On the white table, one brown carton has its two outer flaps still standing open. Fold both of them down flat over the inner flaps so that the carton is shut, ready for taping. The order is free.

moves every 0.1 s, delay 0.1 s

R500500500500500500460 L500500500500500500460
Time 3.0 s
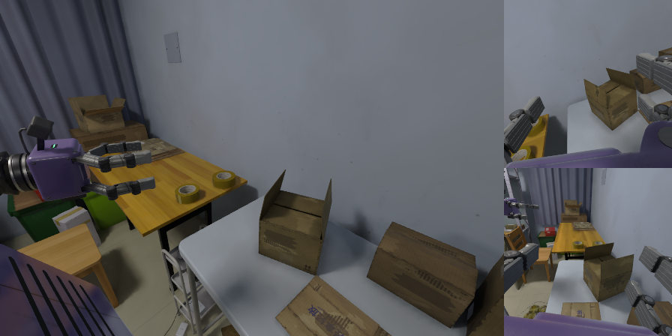C526 R584539293438507578578518560128e607601194 L445542347582507557556505418128e368554234

R499502506498501500460 L505502505498499501460
R497507514494503499460 L512506512495498504460
R495512525490506497460 L522511522492497507460
R492515534487508497460 L530515529489496508460
R491518539485509497460 L533518533487496509460
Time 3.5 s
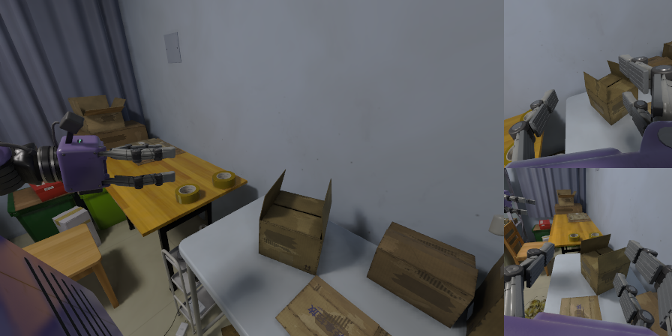C526 R582544303445520581583523551088e611595198 L454546356578521558560501420088e366536246

R492520540485509496460e510478526 L534518534487495510460e513430556
R493518536487508496460 L532517531489495509460e517451554
R493515531489507497460 L528515526491496507460e514478547
R494513527490507497460 L524512523491497506460e512494543
R493514529489507497473 L524512525491496506460e516496546
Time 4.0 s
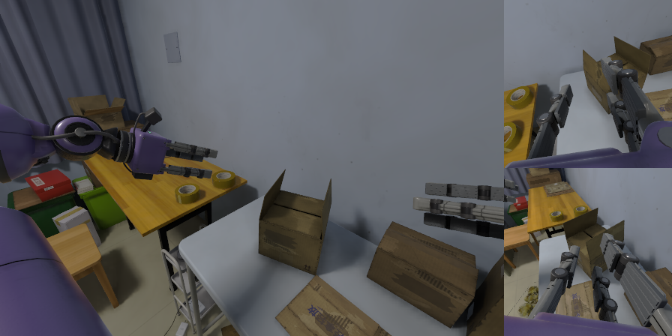C526 R577553322458542580591527532008e614585211 L470555372569545556565494425048e373515274

R492518535486508497500 L529516530489495508460e522497554
R492521539485509497500 L534520534488495509460e528504560
R492522540485509496500 L534520535488495510462e532512560
R491522538485509496500 L532520533488495510500e537515558
R491520537485509496500 L531519532487494509500e542511554
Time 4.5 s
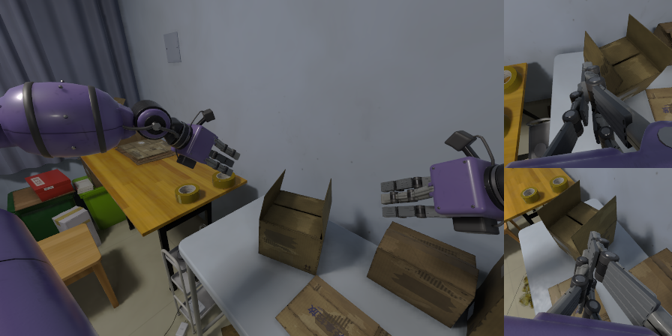C526 R573563340472564572595528512000e612575229 L486564388557565550572489432000e385517299

R492521535485510496500 L531519531487495510500e547506549
R492522534485510496500 L531520529488495510500e552499543
R492522532485509496500 L528520528488495510500
R493521530485509497500 L525520526488495510500
R494518525488508497500 L522517521490496508500
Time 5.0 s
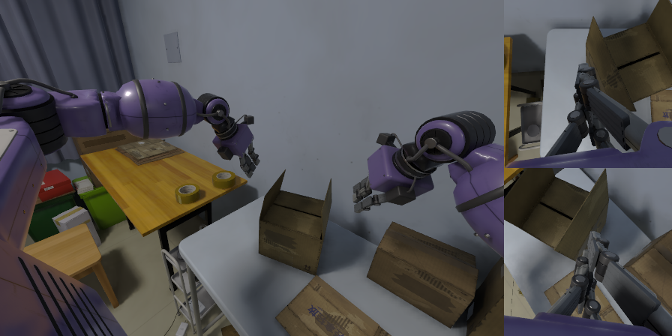C526 R568576361490585551597520486000e597561256 L504577406537587534581487443000e419517328

R495515519492505498500 L518514516494497505500
R496509511496502499500 L510508509497498502500
L503503503
hold
hold
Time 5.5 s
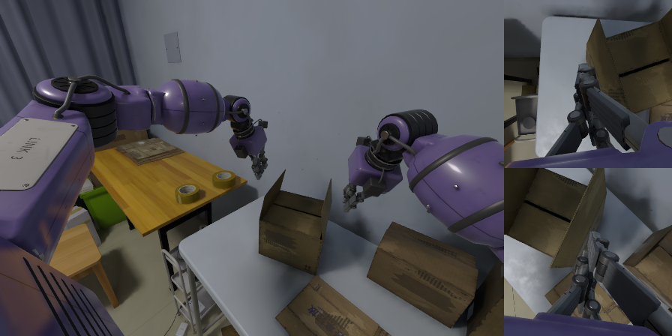C526 R567581366494589545597516480000e590557263 L509581411532590529583487446000e430517333

hold
hold
hold
R500500500
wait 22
R497512503 L505511498
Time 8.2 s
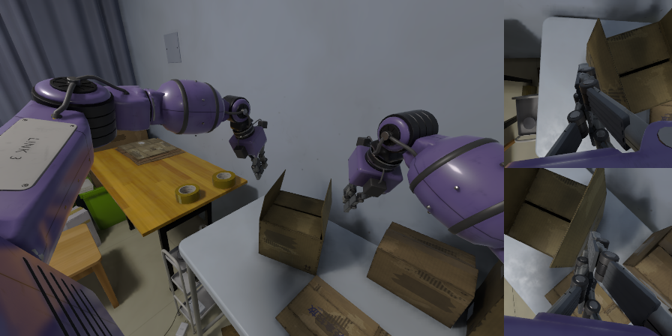C526 R567581366494589545597517480000e590557263 L509581411532590529583487446000e430517333

R492523506 L511523496
R485529510 L518529493500500501500e515499504
R480528512 L523527490
R474521513 L526518488501501500500
R472513514501501499500 L525512487
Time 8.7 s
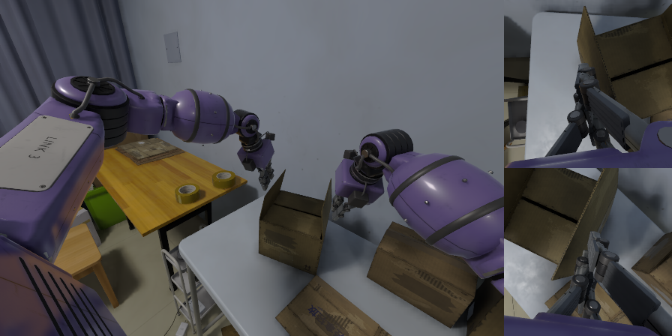C526 R561592370494589545597517480000e586562265 L516592408532590529583488446000e436517334

R473513513 L525512487500500500500
R477517511 L524517488
R482522509 L521522490
R486523507 L516524492
R491519504 L508521495
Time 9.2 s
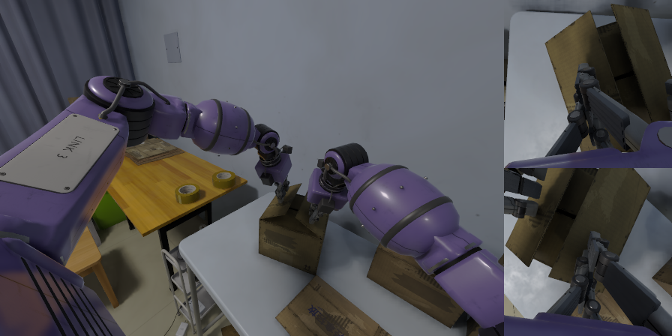C526 R547601377495589545597516480000e575564270 L529601401532590529583489445000e445517337

R495513502 L504514498
R499507501 L501507500
hold
hold
hold
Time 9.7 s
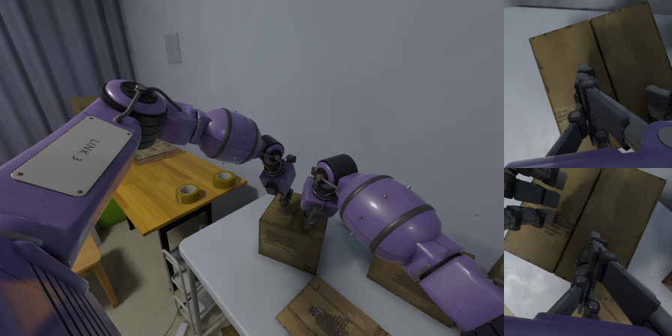C526 R545607378495589546597516480000e573567271 L532607401532590529583488445000e449519338

hold
R499503500 L499503500
R499494499 L498494500
R501484497500500501540e503497499 L497483500500500500540e490497498
R504471491500500500540 L494471500500500500540
R507465483500500500540 L489465499500500500540
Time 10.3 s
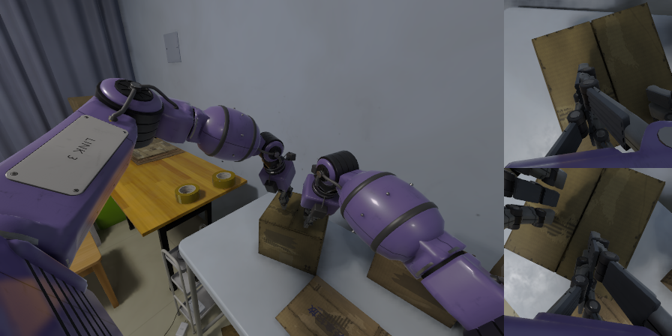C526 R545604377494589545596516480000e574566270 L531603400532590529583488445000e447518337

R511465477500500500540 L485465498500500500540
R513470473500500500540 L482470498500500500540
R513474471500500500540 L480474498500500500540
R514476469499500500540 L478476498500500500540
R515478466499500501540 L477478498500500500540
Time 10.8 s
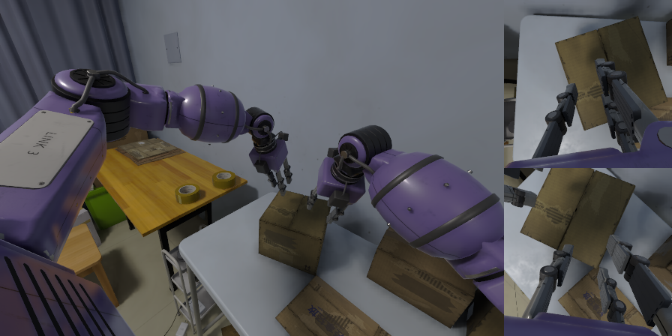C526 R551586365495589546597516480054e586563265 L523586399532590529583489445043e435514334

R516481466499500501540 L478481499500500500540
R513487472499499500537 L482486499500500500540
R509490481 L487491499499500500535
R505496490499500500500 L493496500
R502499497
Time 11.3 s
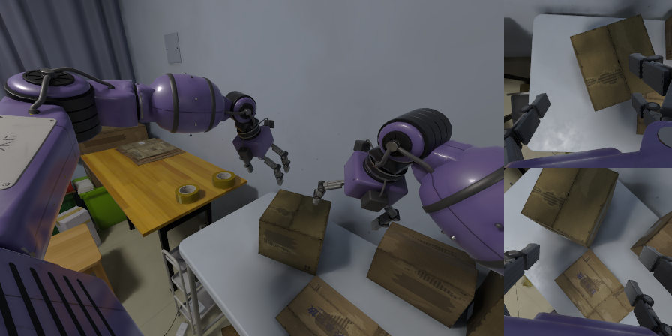C526 R558577349495589546597516480128e597562256 L512577398532590529583488445123e425514330

hold
hold
hold
hold
L500500500
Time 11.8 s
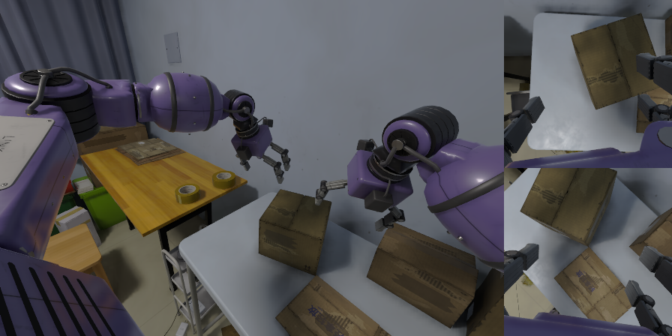C526 R558577349495589545597516480128e597562255 L512577398532590529583488445128e424514330

hold
hold
hold
hold
hold
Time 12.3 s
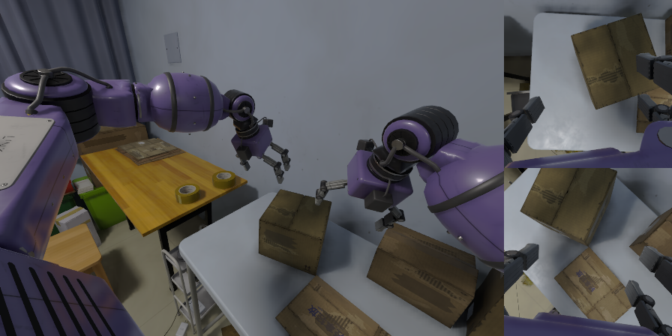C526 R558577349495589545597516480128e597562255 L512577398532590529583488445128e424514330

hold
hold
hold
hold
hold
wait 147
done
